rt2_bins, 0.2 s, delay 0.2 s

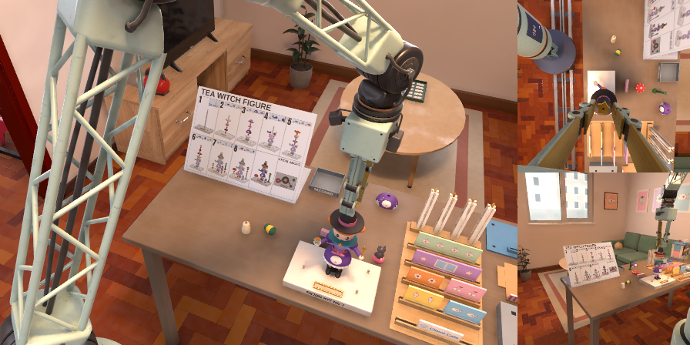R 568 -385 306, 0 0 -100, 99 -14 0, 43. Camera -125 -415 956, 70 27 -66, 38 -92 3

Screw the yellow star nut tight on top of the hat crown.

0 128 128 128 128 128 184 192
